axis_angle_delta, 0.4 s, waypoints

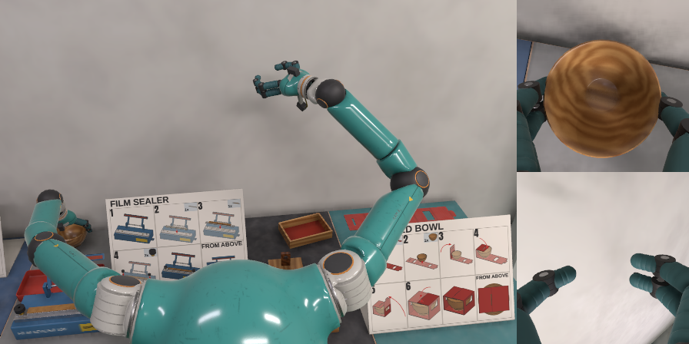R 598 -137 618, 82 57 -6, -56 78 -30, 56, tips 0 -37 135, 12 36 136, -12 36 136. L 676 559 52, 43 6 -90, 13 -99 0, 103, tips 0 62 146, 12 -60 146, -12 -57 147. Base. Camera -620 -9 1094, 83 -6 -55, -10 -100 -3

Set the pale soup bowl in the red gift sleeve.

right position: 0.0 0.0 0.0; gripper: 5.6; thumb: 0.0 -0.1 0.1; index: 0.0 0.0 0.0; middle: 0.0 0.0 0.0
left position: -0.5 -0.1 4.1; gripper: 8.8; thumb: 0.0 -1.2 0.1; index: 0.0 1.3 0.1; middle: 0.0 1.1 0.0
